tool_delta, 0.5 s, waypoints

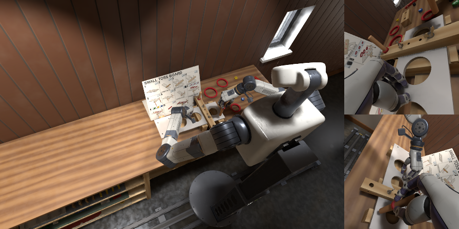R 407 1147 827, 0 100 0, -99 0 -15, 7, tips 15 35 124, 24 57 125, 6 58 125, -10 44 56, -22 42 51. L 187 1282 827, 6 99 9, -59 11 -80, 13, tips 15 -33 124, 21 -61 126, 4 -61 125, -13 -62 122, -27 -64 109. Base. Camera 1362, 5 84 55, 100 -6 0

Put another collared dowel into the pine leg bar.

R567563487500501479493t502513496i498494498m500494497r500500500l500500500 L501502509500500500507t499506502i500500499m500500499r500500500l500500500 B500500500
